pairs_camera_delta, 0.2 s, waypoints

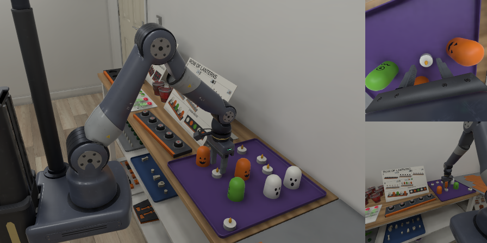R 131 163 1131, -2 87 48, -45 -44 78, 54. Base. Camera 738, 2 -87 -48

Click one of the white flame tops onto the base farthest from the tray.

position x=+0 y=+16 z=+9 rotation rx=+0.0 ry=+0.0 rz=+0.0 | base forward=+0 left=+0 turn_left=+0.0
